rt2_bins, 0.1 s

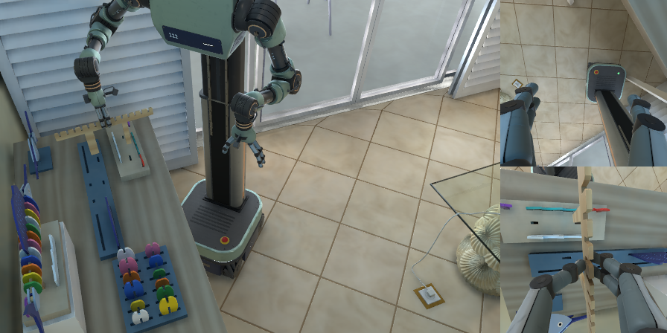R 320 -304 221, 11 18 -98, 63 75 21, 1, tips 0 -4 143, 12 13 147, -12 13 147. L 260 259 220, 0 0 -100, 0 -100 0, 126, tips 0 75 145, 12 -74 147, -12 -74 147. Base. Camera 1342 720 1375, -65 -26 -72, -40 92 3

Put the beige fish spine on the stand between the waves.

0 124 128 129 130 128 152 255 128 128 128 128 128 128 128 128 128 128 128 128 128 128 128 0 128 128 128 128 128 128 128 128 128 128 128 128
